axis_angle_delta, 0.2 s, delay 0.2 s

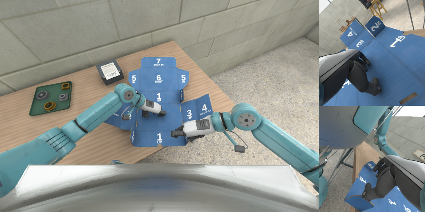R 257 -88 108, -1 31 -95, -2 95 31, 28, tips 16 17 107, 16 77 108, 6 43 74. L 397 29 -1, 1 0 -100, -3 100 -1, 29, tips 16 -17 107, 16 -78 107, 6 -43 74. Base. Head 0 60. Camera 116 0 595, 50 0 -87, 0 -100 0

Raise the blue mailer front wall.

right position: -2.7 0.6 -2.8; rotation: 1.00 0.07 0.00 2.9; thumb: 0.0 -0.1 0.0; index: 0.0 0.0 0.1; middle: 0.0 -0.1 0.0
left position: 0.0 0.2 -1.2; rotation: 0.38 0.81 -0.45 0.6; gripper: 3.1; thumb: -0.3 0.1 0.1; index: 0.0 -0.2 0.2; middle: 0.0 0.0 -0.1
base: 0.0 0.0 0.0
head: -0.1 0.0
